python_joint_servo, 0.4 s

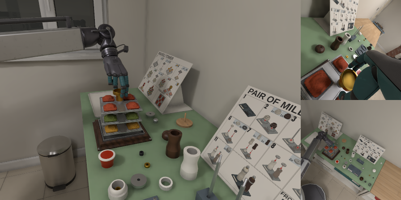R joints -34 95 235 -37 -97 90, 703 313 190, -2 0 -100, 50 -87 -1, 62, tips 15 9 122, 24 86 123, 6 86 123, -9 32 77, -18 32 69. Torso joints 688. Base. Camera 780 -378 452, 6 92 -40, 100 -5 4
arm.servo_j([-0.597, 1.660, 0.235, -0.638, -1.701, 1.572])
arm.gripper.move(0.062)
arm.move_thumb(0.015, 0.009, 0.122)
arm.move_index(0.024, 0.086, 0.123)
arm.move_middle(0.006, 0.086, 0.123)
arm.move_ring(-0.009, 0.032, 0.077)
arm.move_little(-0.018, 0.032, 0.069)
torso.move(0.688)
base.move(0.000, 0.000, 0.000)

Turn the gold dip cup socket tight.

arm.servo_j([-0.540, 1.672, 0.158, -0.473, -1.244, 0.869])
arm.move_middle(0.006, 0.087, 0.123)
arm.move_ring(-0.009, 0.032, 0.078)
arm.move_little(-0.018, 0.032, 0.070)
